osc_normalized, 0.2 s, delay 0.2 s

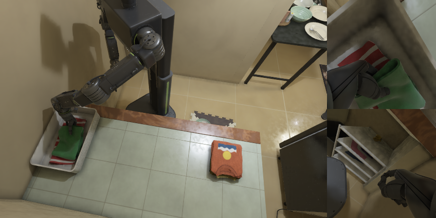R 181 -208 643, 0 0 -100, 74 67 0, 0, tips 28 66 79, 24 92 102, 4 34 54, -9 31 50, -19 31 46. L 598 132 920, 53 71 -47, 28 37 88, 9, tips 14 -28 106, 17 -50 106, 4 -49 106, -10 -57 102, -25 -78 91. Base. Camera 395 719 1909, -29 -36 -89, -81 58 2

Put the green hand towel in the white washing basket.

[0.000, 0.000, 0.000, 0.000, 0.000, 0.000, 1.00, 0.000, 0.000, 0.000, 0.000, 0.000, 0.000, 0.000, 0.000, 0.000, 0.000, 0.000, 0.000, 0.000, 0.000, 0.000, -0.011, -0.011, -0.004, -0.011, 0.019, -0.030, 1.00, 0.000, 0.000, 0.000, 0.000, 0.000, 0.000, 0.000, 0.000, 0.000, 0.000, 0.000, 0.000, 0.000, 0.000, 0.000, 0.000, 0.000, 0.000]
